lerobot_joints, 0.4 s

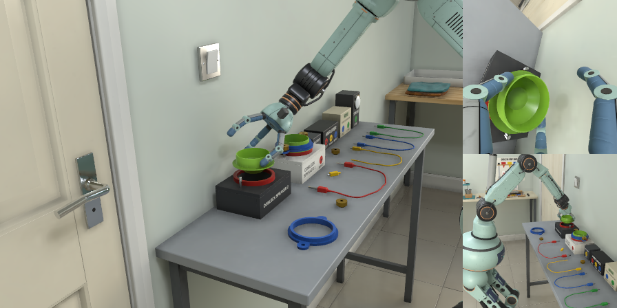R joints -26 30 104 85 35 -67, 462 402 156, 16 75 -64, 91 13 39, 112, tips 0 -56 148, 64 37 147, -52 33 147. Torso joints 250. Base. Camera -485 1140 566, 77 -55 -33, -60 -80 -5
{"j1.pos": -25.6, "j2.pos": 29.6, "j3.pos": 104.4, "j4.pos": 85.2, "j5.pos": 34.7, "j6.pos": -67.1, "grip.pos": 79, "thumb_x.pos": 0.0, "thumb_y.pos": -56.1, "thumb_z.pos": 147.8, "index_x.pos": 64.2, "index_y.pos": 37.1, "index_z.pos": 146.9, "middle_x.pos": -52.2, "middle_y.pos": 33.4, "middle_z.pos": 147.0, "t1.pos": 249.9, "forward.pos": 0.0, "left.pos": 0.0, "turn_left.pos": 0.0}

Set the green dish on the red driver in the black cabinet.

{"j1.pos": -25.5, "j2.pos": 32.9, "j3.pos": 104.6, "j4.pos": 90.3, "j5.pos": 34.6, "j6.pos": -73.3, "grip.pos": 69, "thumb_x.pos": 0.0, "thumb_y.pos": -49.5, "thumb_z.pos": 147.8, "index_x.pos": 64.5, "index_y.pos": 37.4, "index_z.pos": 146.8, "middle_x.pos": -47.4, "middle_y.pos": 27.4, "middle_z.pos": 147.2, "t1.pos": 249.9, "forward.pos": 0.0, "left.pos": -0.1, "turn_left.pos": 0.0}
